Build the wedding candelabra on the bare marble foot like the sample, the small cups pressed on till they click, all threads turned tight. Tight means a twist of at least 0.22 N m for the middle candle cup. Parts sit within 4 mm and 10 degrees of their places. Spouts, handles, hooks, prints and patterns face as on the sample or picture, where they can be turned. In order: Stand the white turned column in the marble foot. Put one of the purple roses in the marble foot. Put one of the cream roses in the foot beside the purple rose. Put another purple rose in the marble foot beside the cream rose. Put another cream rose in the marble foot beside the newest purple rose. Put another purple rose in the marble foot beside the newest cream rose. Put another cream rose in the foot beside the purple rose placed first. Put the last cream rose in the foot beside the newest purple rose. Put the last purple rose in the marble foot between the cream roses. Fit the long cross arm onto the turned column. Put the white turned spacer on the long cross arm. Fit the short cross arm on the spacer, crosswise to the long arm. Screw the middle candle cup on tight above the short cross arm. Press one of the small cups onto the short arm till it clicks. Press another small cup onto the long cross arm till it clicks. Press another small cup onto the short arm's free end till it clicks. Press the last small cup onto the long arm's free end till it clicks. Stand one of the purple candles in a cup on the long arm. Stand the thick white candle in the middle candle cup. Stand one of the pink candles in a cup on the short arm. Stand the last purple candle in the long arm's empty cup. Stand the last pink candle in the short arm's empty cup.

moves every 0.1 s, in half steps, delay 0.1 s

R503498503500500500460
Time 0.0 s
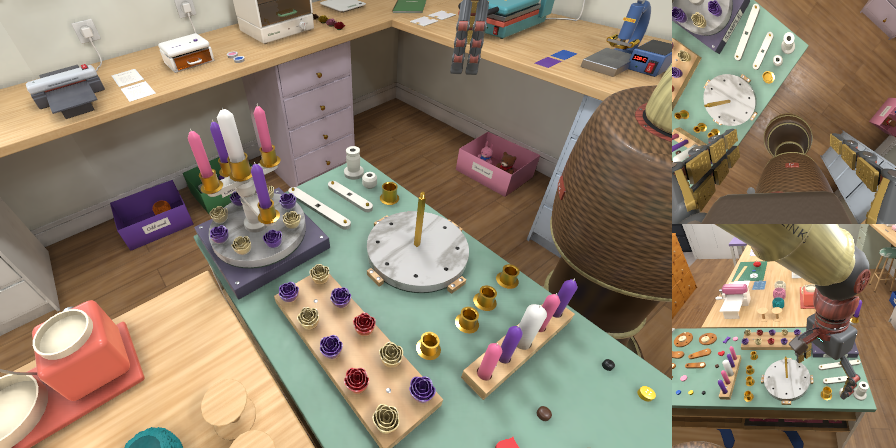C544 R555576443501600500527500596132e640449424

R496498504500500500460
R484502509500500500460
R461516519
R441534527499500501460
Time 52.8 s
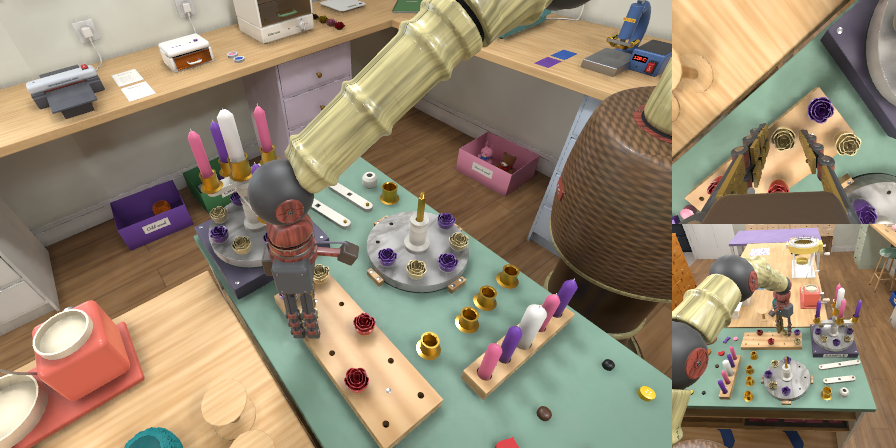C544 R476645349500600500504500600049e562522382

hold
hold
hold
R501498501500500500480
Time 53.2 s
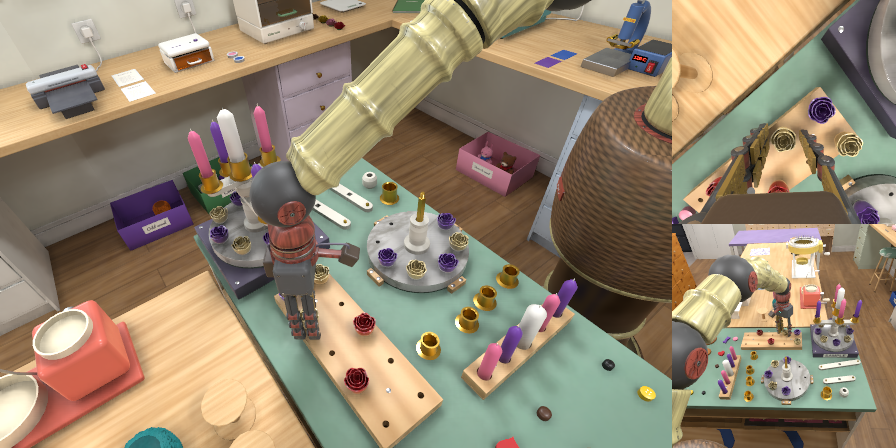C544 R476645349500600500504500600049e562522382

hold
hold
hold
hold
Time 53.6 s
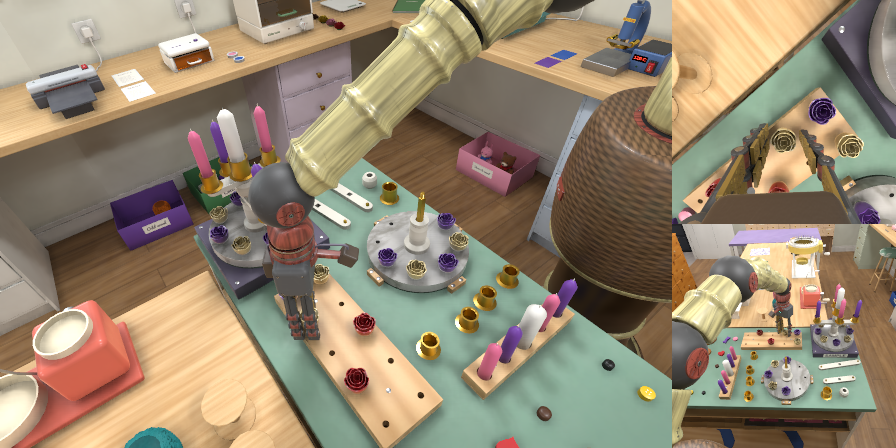C544 R476646349500600500504500600048e562523382

hold
hold
hold
R503488503
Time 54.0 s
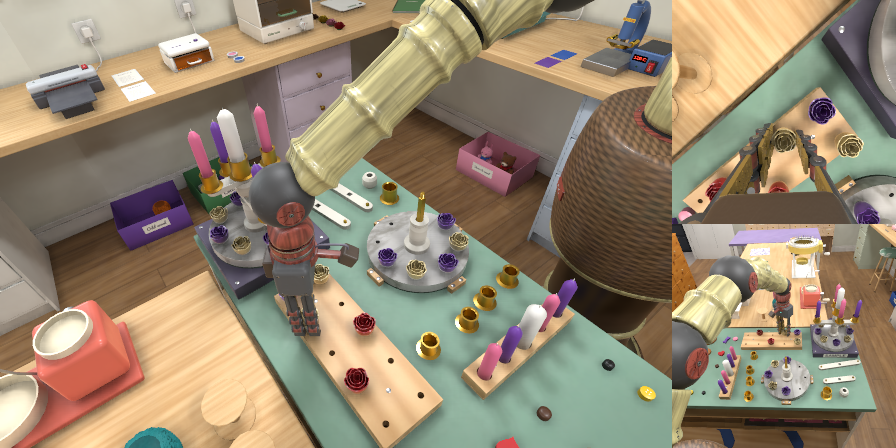C544 R476646349500600500504500600034e562523382

R503478503500500500493
R504464501500500500504
R503454505
R501446523
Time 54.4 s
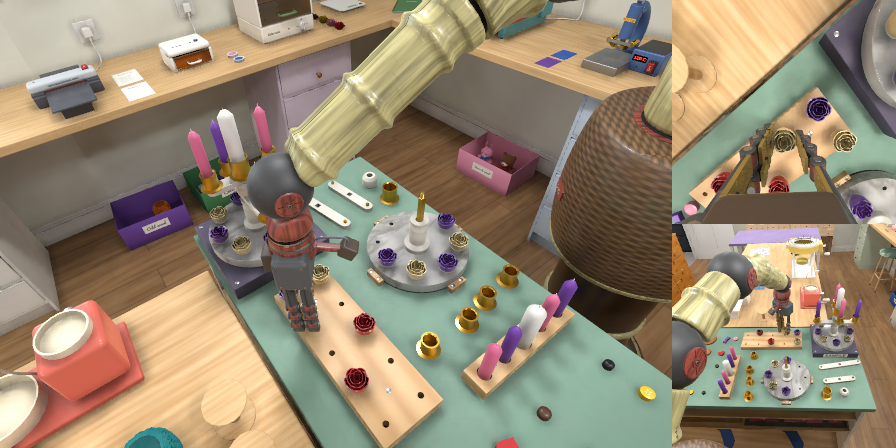C544 R476641349500600500504500600034e563520382

R500446545
R503450578
R508456599
R519464608
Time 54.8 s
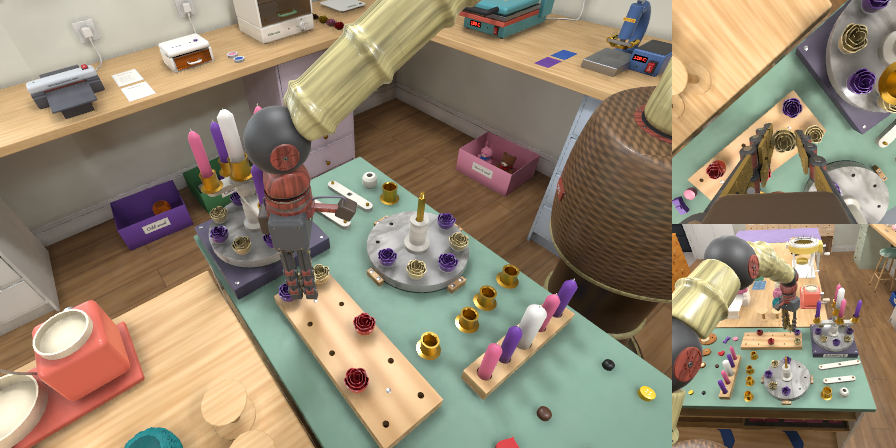C544 R476631361500600500504500600034e564511388

R527472608
R540482606
R549486601
R563494594
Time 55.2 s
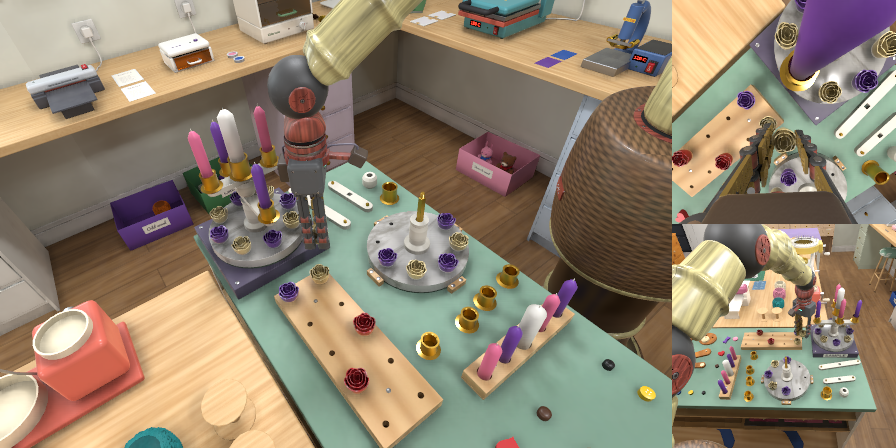C544 R483626384500600500504500600034e569499401

R571498588
R582504579
R589510569
R597516557
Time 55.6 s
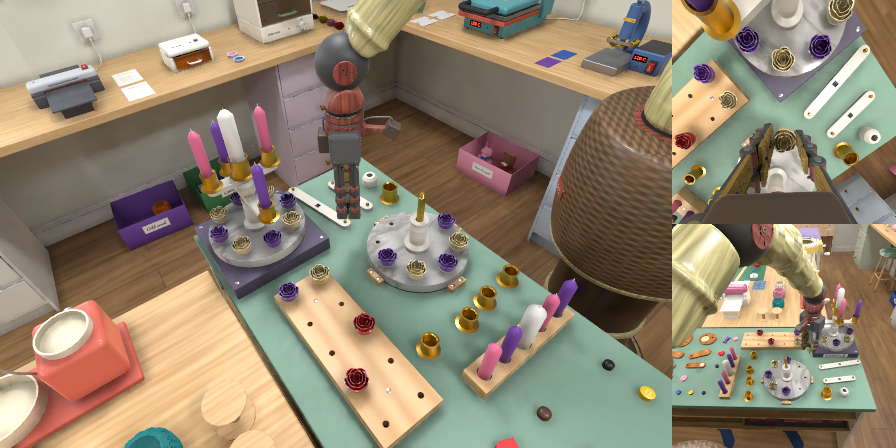C544 R499627402499600500504500600034e577488410

R600520547
R602524536
R601528529
R589528518
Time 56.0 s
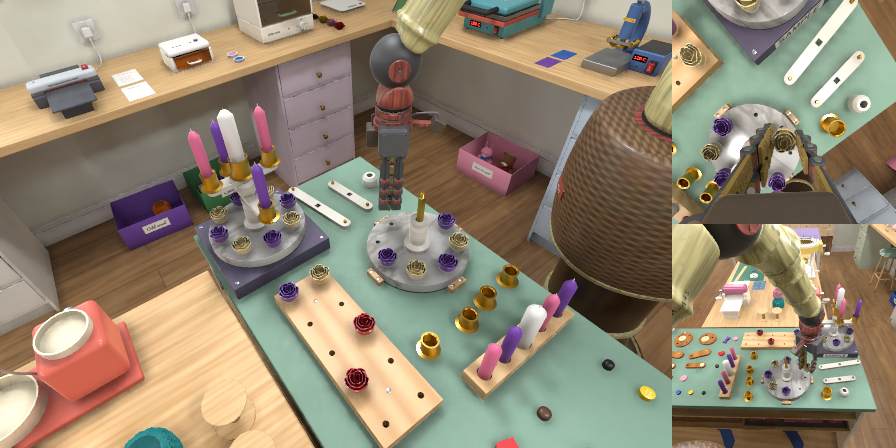C544 R520632412499600500504500600034e585481415

R570526509
R545520503
R526514501
R510506501
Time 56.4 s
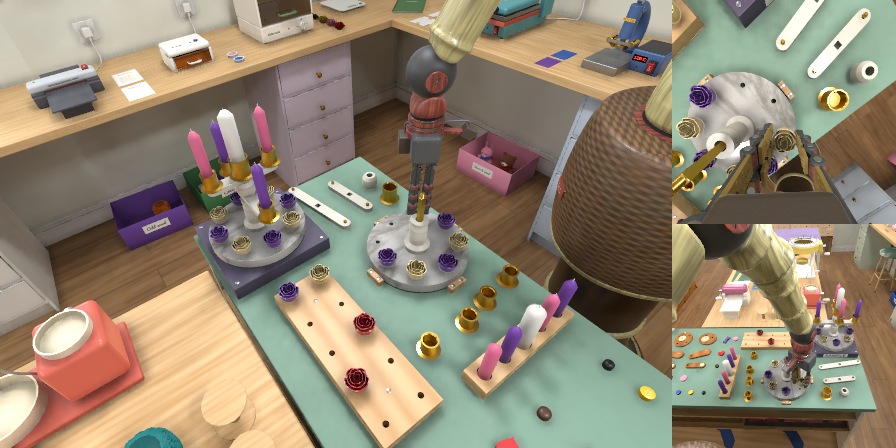C544 R533638413500600500504500600034e589480416

R504500501
hold
hold
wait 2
R503500500
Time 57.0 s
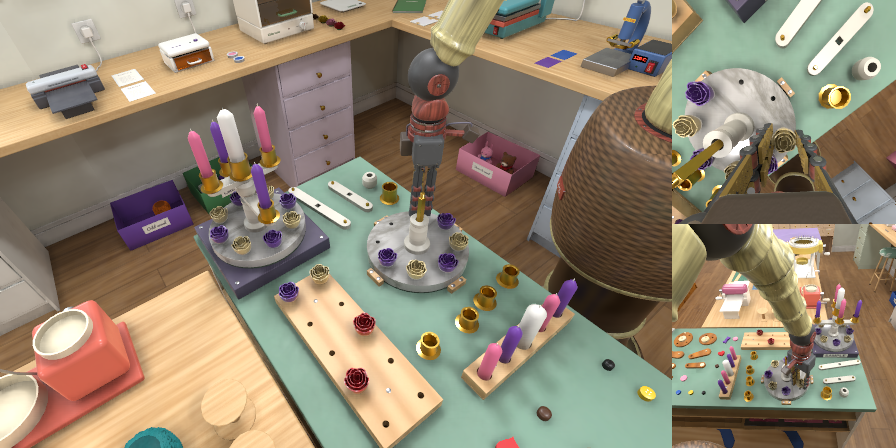C544 R534639413500600500504500600034e589480416

R503504500
R503516500
R503524500
R504524501
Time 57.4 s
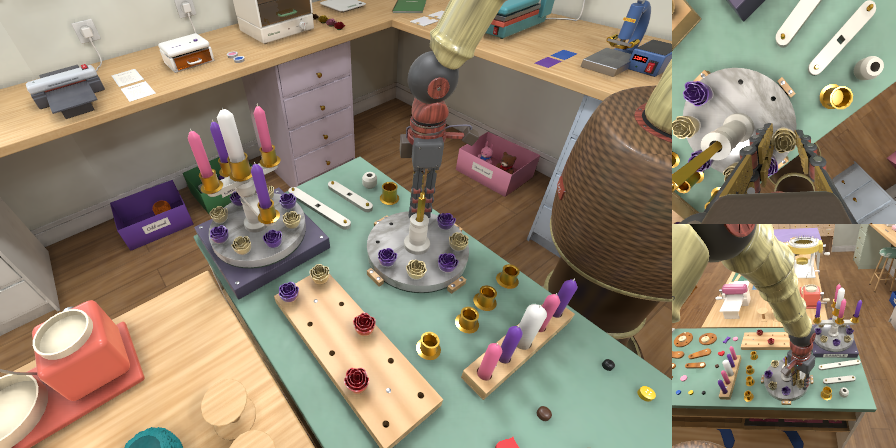C544 R534641413500600500504500600034e588481416

R503516503
R501506501
hold
hold
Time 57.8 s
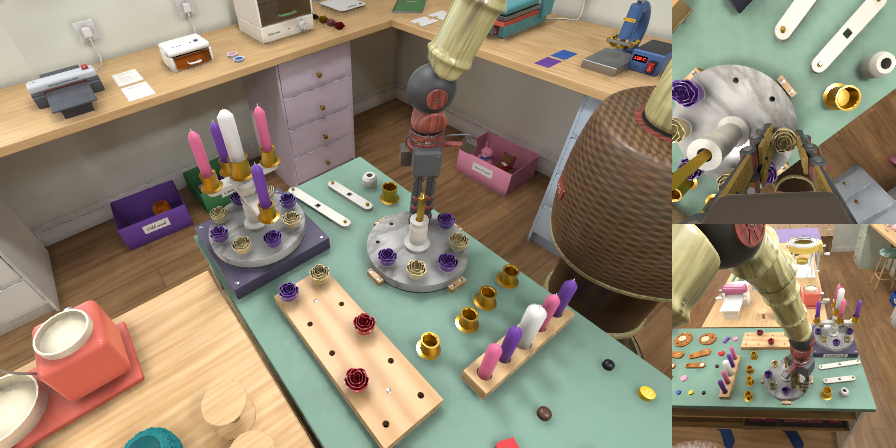C544 R534645413500600500504500600034e586484416

R501498501500500500511
hold
hold
hold
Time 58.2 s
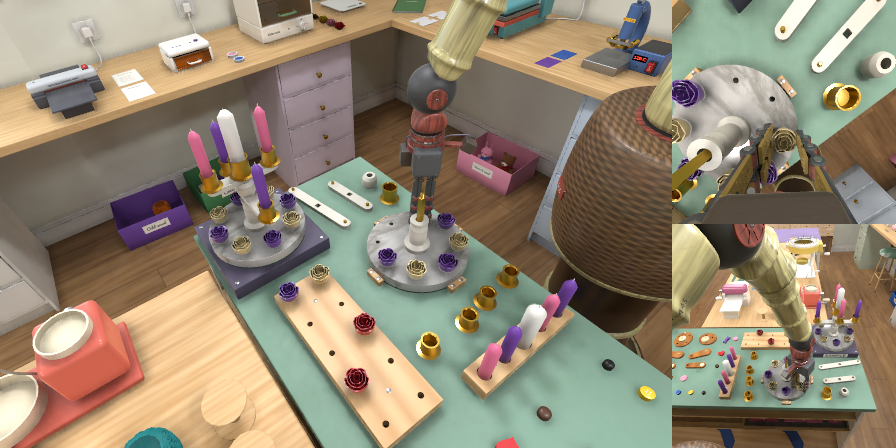C544 R534645413500600500504500600034e586484416

hold
hold
hold
hold
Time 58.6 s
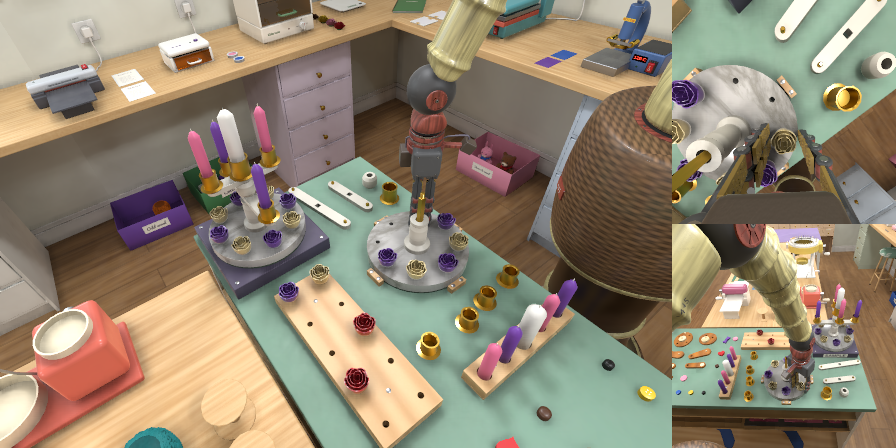C544 R534645413500600500504500600045e586484416

R503484500500500500504
R503470500
R501458501
R500456503
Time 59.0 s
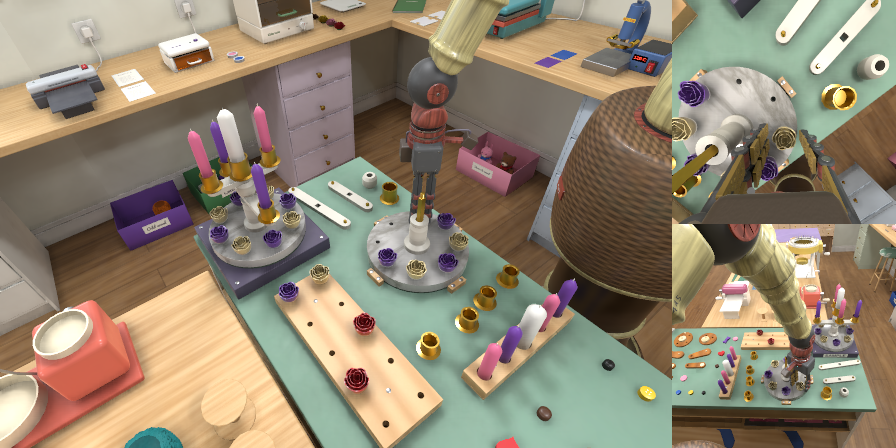C544 R534641413500600500504500600049e587482416

R485460502
R465470500
R437478495
R417484490
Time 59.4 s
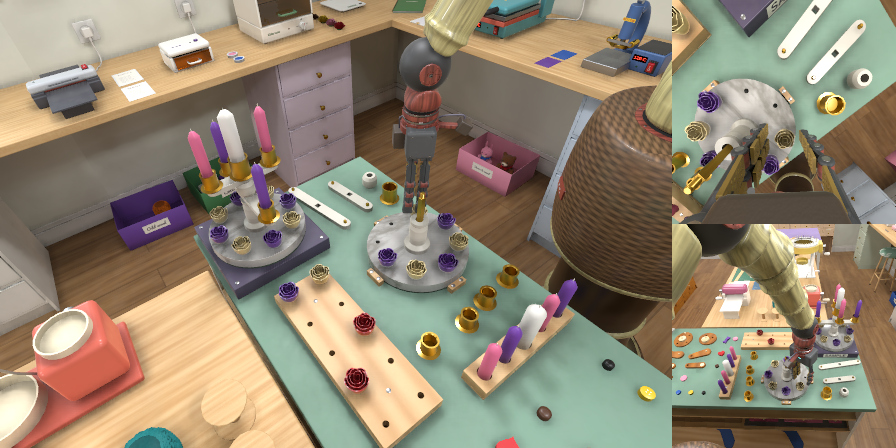C544 R528634413500600500504500600049e590479416

R405486480
R408490468
R411492458
R417494449
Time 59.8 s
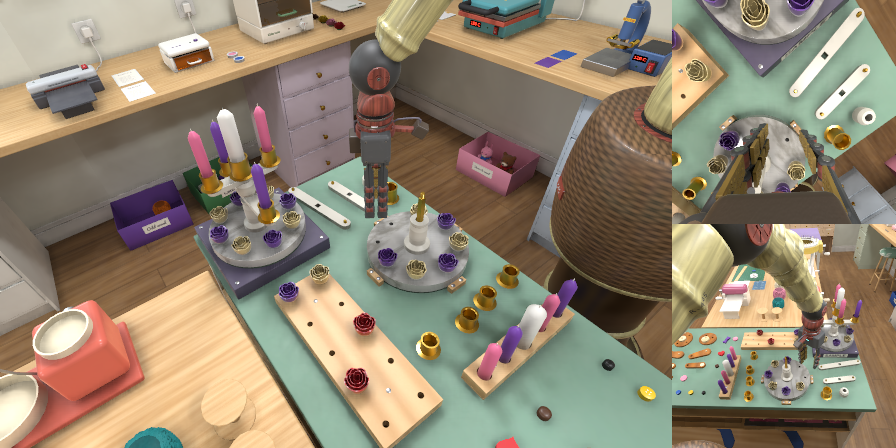C544 R507632407501600501504499600049e581485414

R425496440
R430498432
R436500424
R446504419
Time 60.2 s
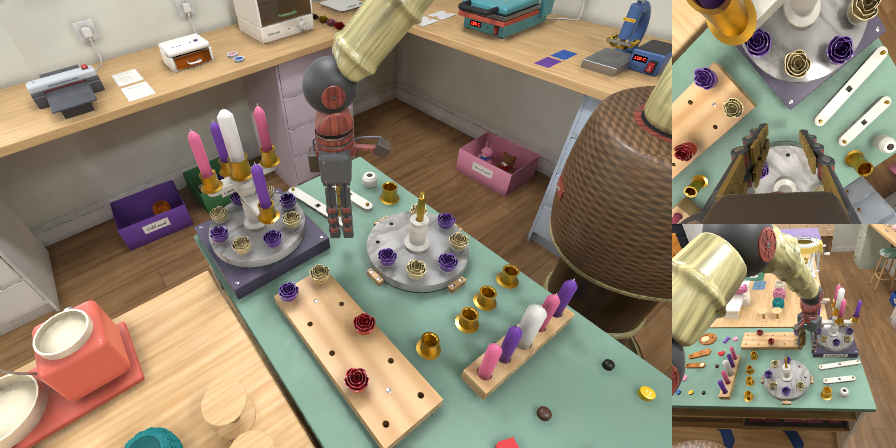C544 R490632394501600501504499600049e572495407

R459506420497500503500
R469508427
R483512444
R491518462
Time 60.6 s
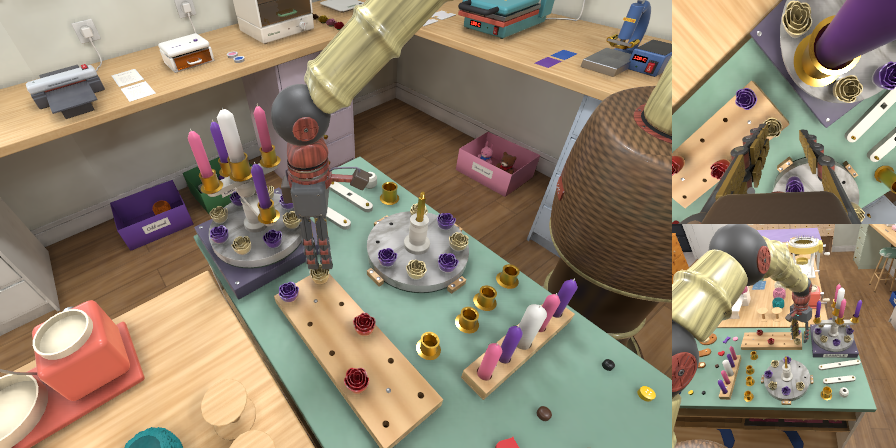C544 R481635377501600500504500600049e566504398

R499530483
R503540497
R503536503
R501522501
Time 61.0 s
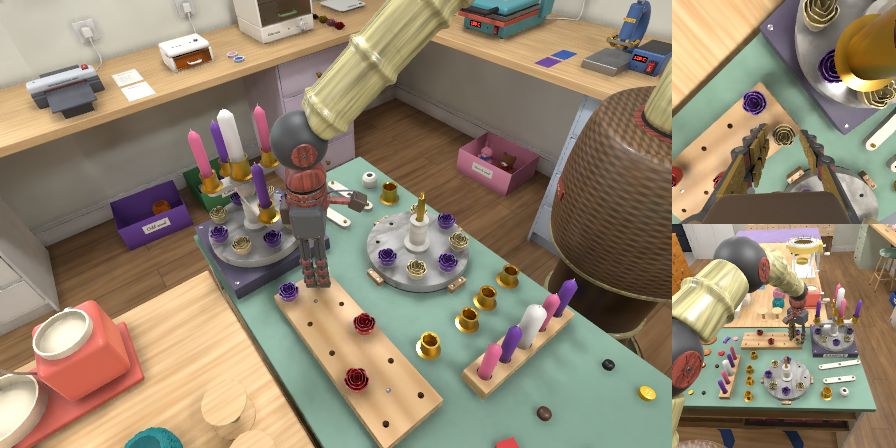C544 R480643373500600500504500600049e564510395

R503508500
hold
hold
hold
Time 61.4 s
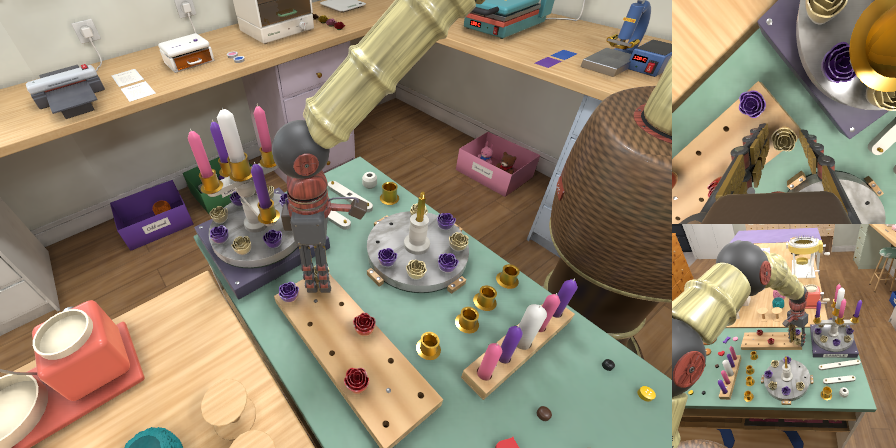C544 R481645373500600500504500600049e563513395

hold
R502496504500500500480
R502498504
hold
R503496500
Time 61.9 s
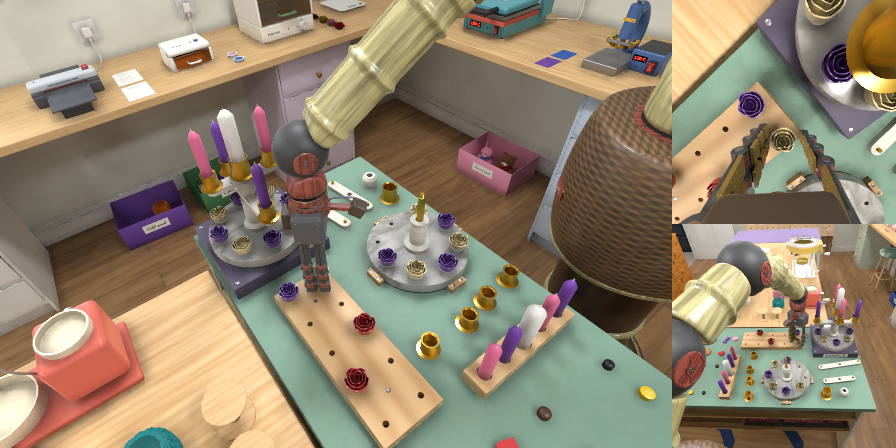C544 R480645373500600500504500600049e563513395

hold
hold
hold
hold
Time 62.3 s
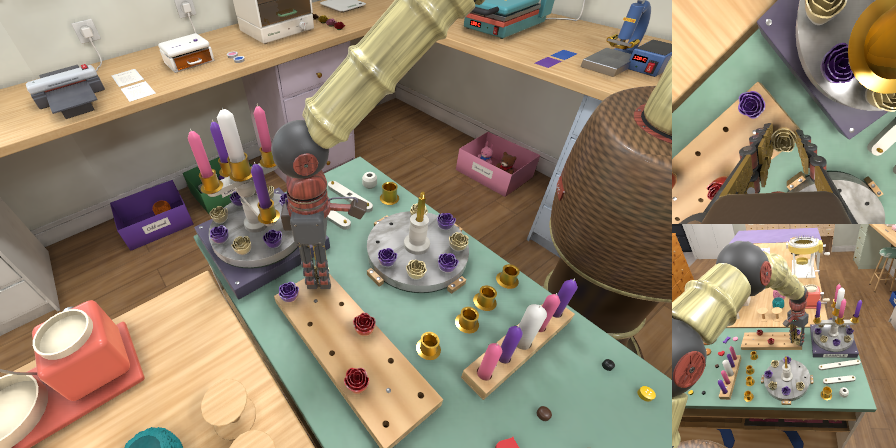C544 R480645373500600500504500600034e563513395

R503488503500500500493
R503478503500500500504
R501464501
R506456503500502500500
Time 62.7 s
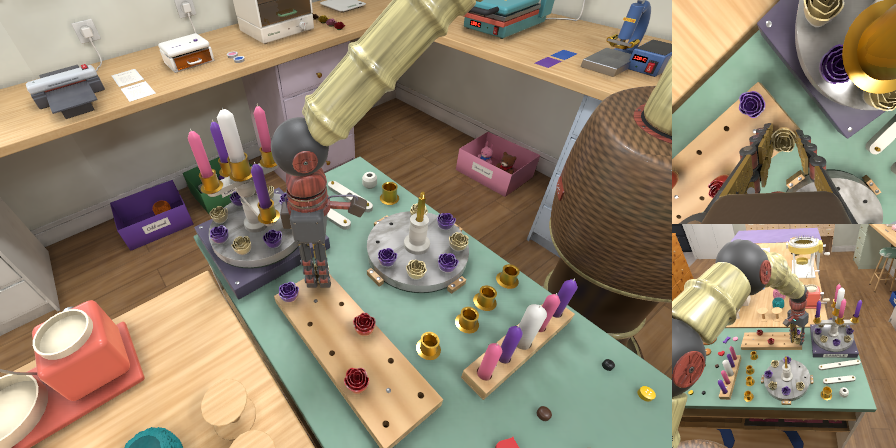C544 R480644373500600500504500600034e564512395

R518456513500510500500
R532464524500520500500
R547472537500530500500
R558482546500534500500
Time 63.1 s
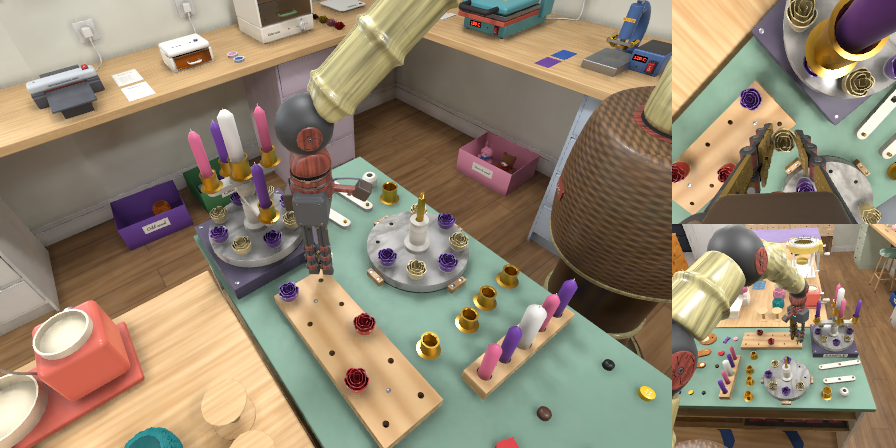C544 R484636376500600500512500599034e567504397

R565490550499536499500
R565494550500536497500
R562498550501536499500
R561504549501536499500
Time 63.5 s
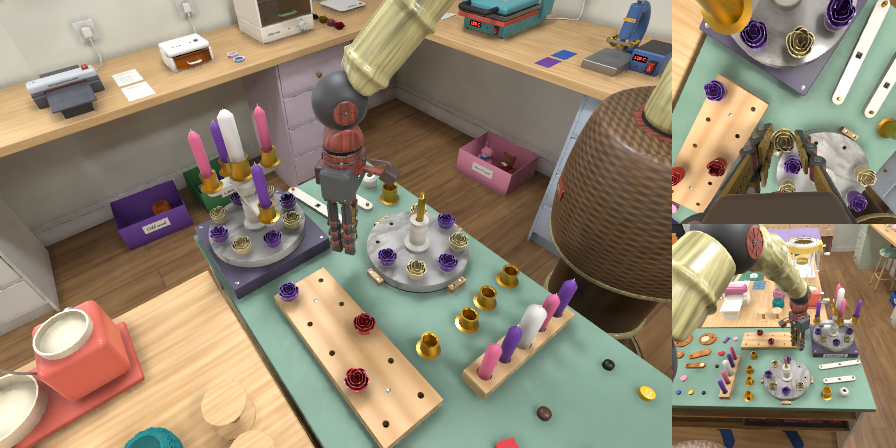C544 R497633386500600499538501593034e574494402

R558510544500532500500
R550514537500528500500
R534516525501520499500
R515512513501512499500
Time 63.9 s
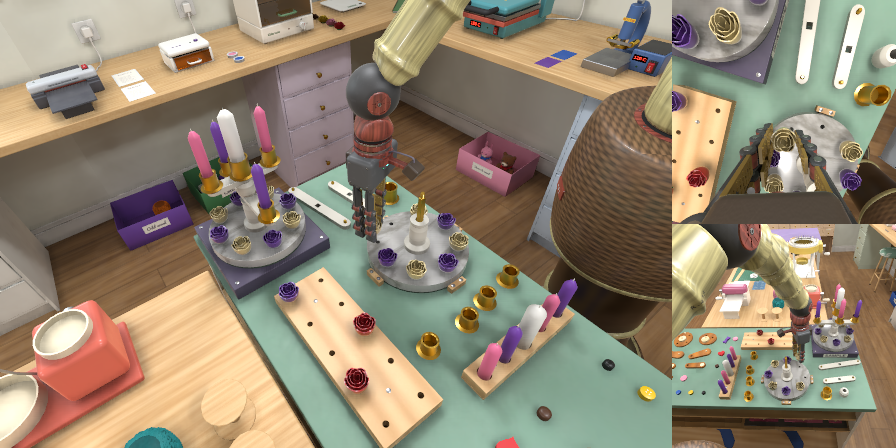C544 R509636395499600500559501581034e579489407

R506508505
R504500501500502500500
hold
hold
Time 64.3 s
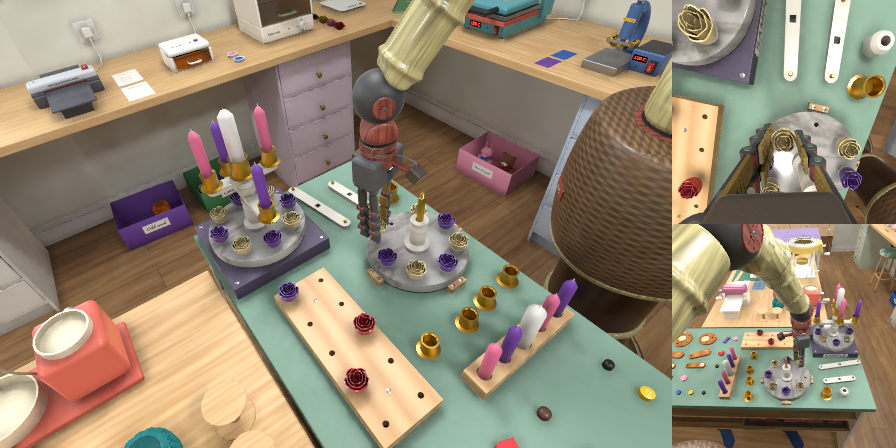C544 R510639397500600500564500577034e579489407

R501496501
hold
hold
hold
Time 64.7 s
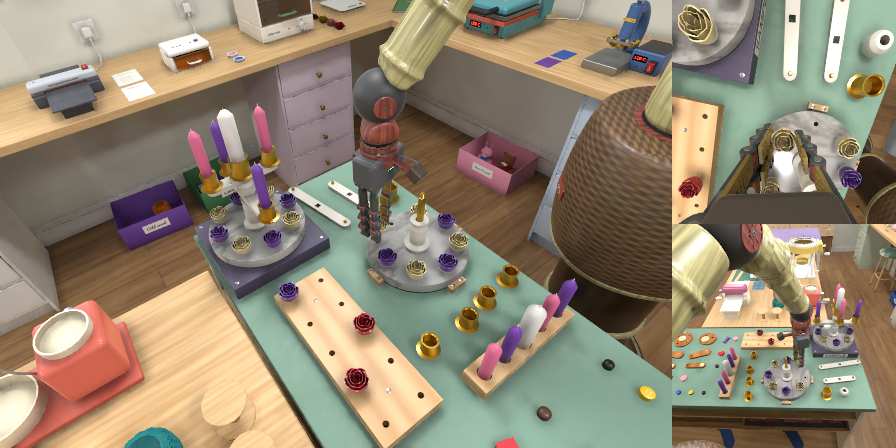C544 R510638397500600500564500577034e579489407

hold
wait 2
R503500500
R504506501
R504516501
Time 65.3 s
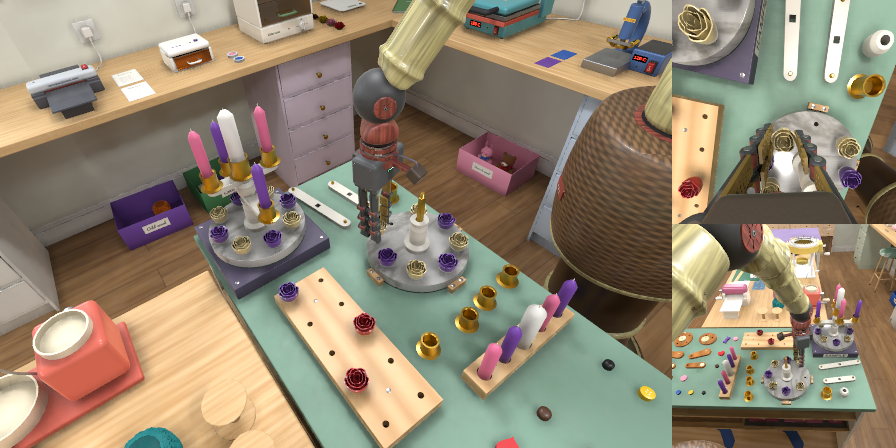C544 R510639397500600500564500577034e579489407

R501524501
R501524501
R501516501
hold
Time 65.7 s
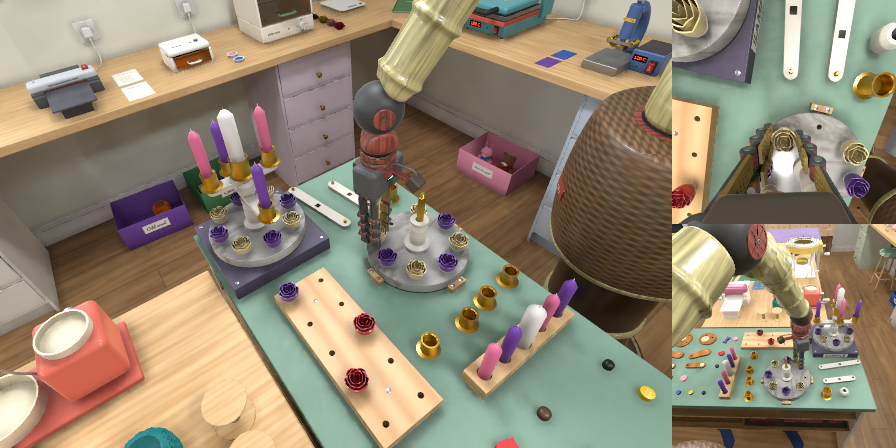C544 R510644397500600500564499577034e576493407

R503498500
hold
hold
R501498501500500500511
R501496501
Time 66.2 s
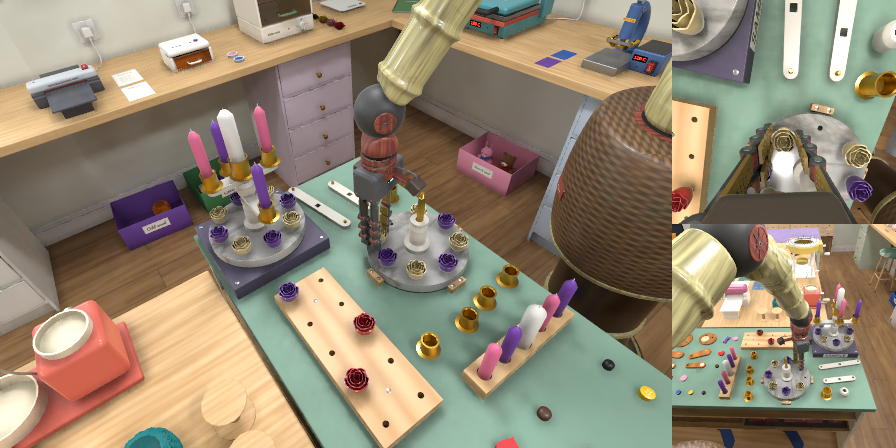C544 R510645397500600500564500577034e576493407

hold
R501496501499500501500
hold
hold
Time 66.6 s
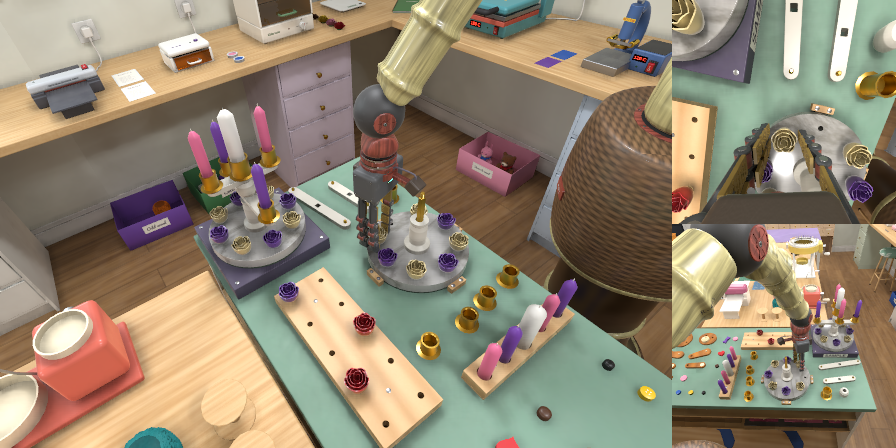C544 R510645397500600500564500577045e576493407

hold
hold
R503486500500500500504
R504474501
R504460501
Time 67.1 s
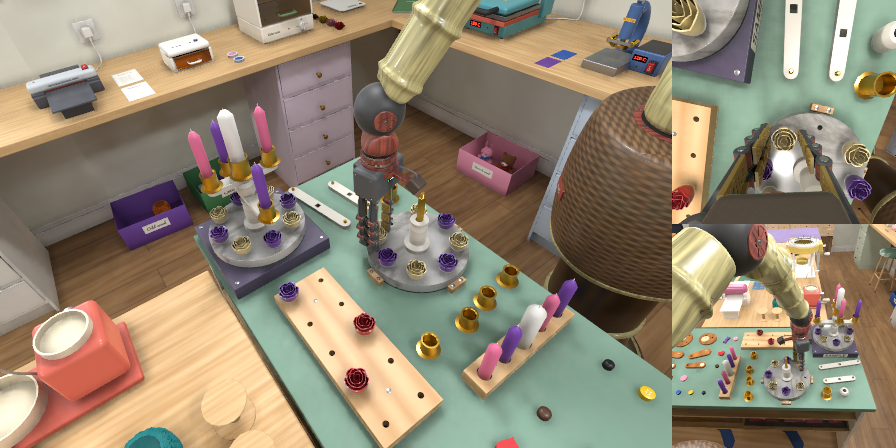C544 R510643397500600500564500577045e576493407

R500454500
R485456489
R469468475
R445478456
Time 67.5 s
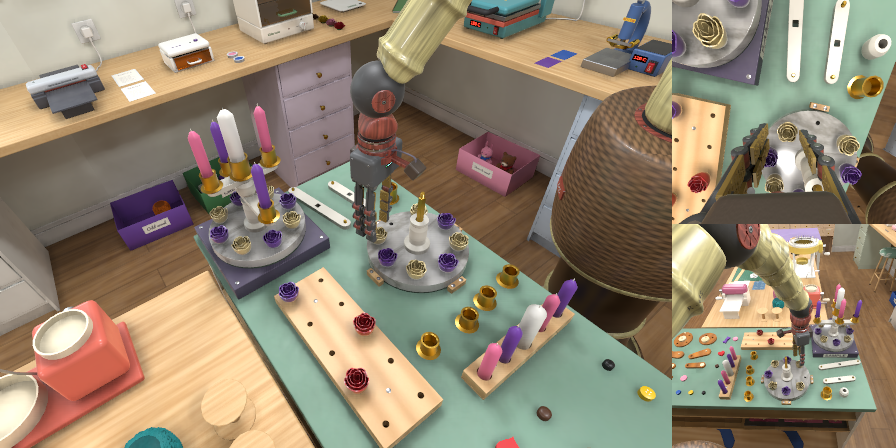C544 R508635395500600500564500577049e579488407

R425482443
R417488436
R417492434
R417496436
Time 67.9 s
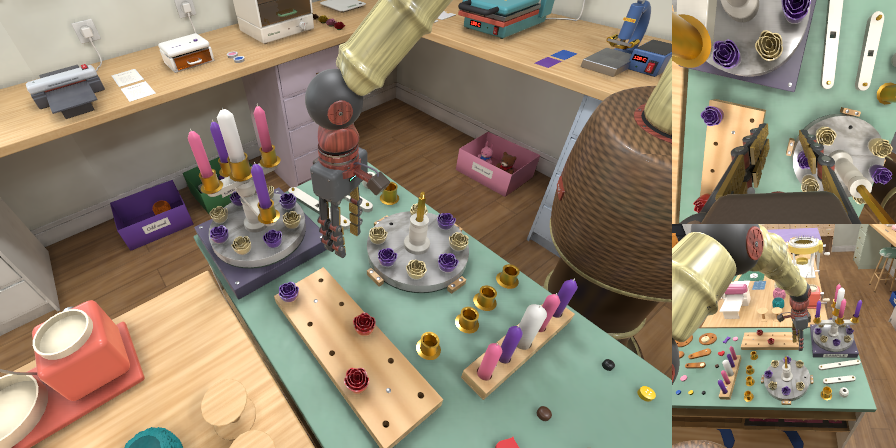C544 R491632382501600501564499577049e573495401

R417498436
R422504440
R429510444
R448516459
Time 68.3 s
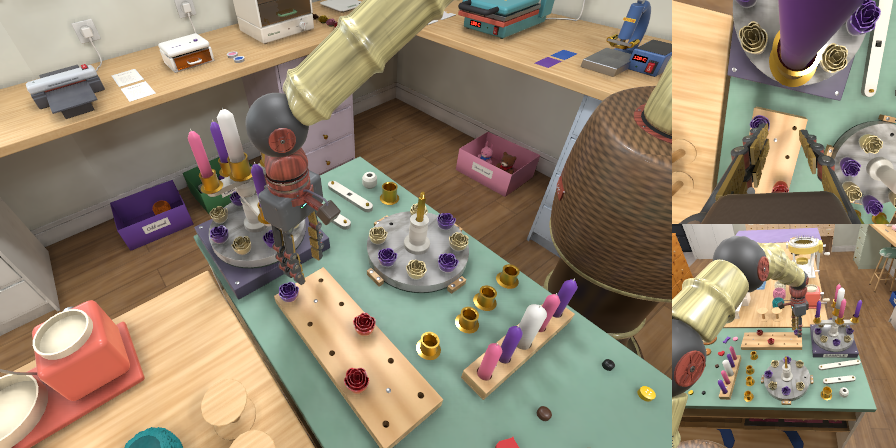C544 R473634368501600501564499577049e563511394

R467522473
R487532488
R497540497
R503536503
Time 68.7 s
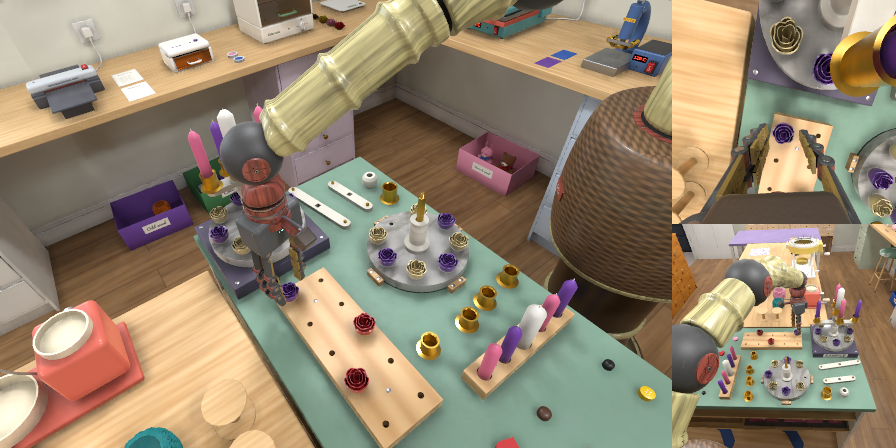C544 R466640363501600500564499577049e558524390

R503524503
hold
R503498500
hold
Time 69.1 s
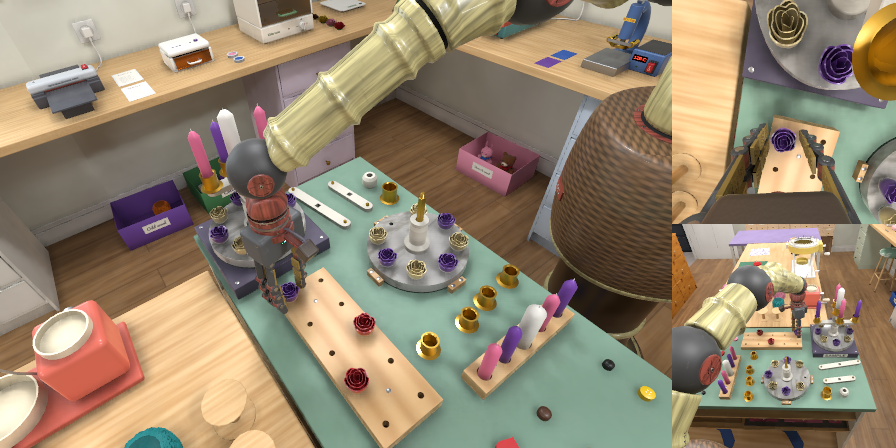C544 R466645363500600500564500577049e557528390

hold
R503496503
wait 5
R504494501
hold
hold
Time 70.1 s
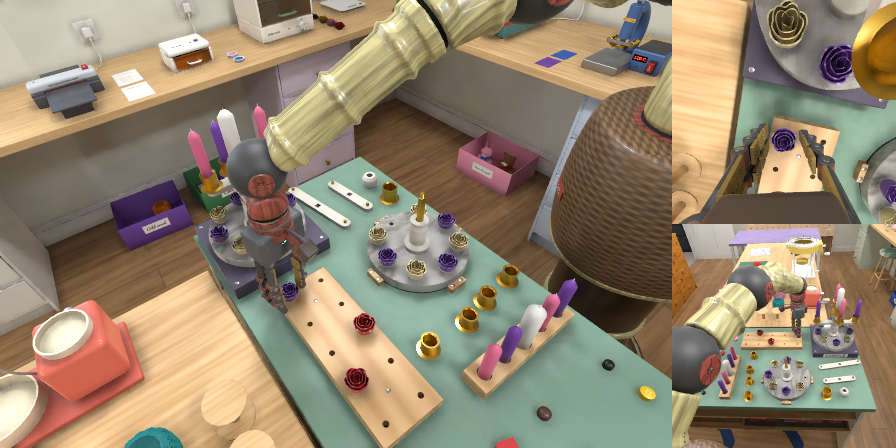C544 R466645363500600500564500577049e557528390

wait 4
R503496503500500500480
hold
hold
R503496500
hold
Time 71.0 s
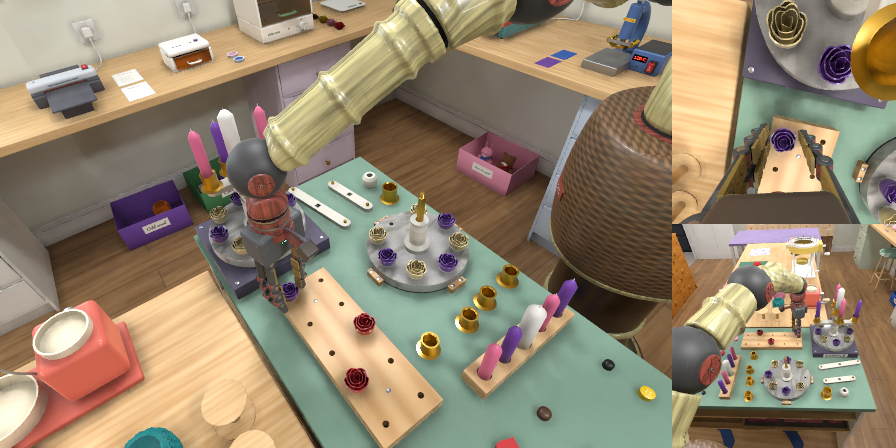C544 R466645363500600500564500577044e557528390

hold
hold
R503496503
R503496503499500501493
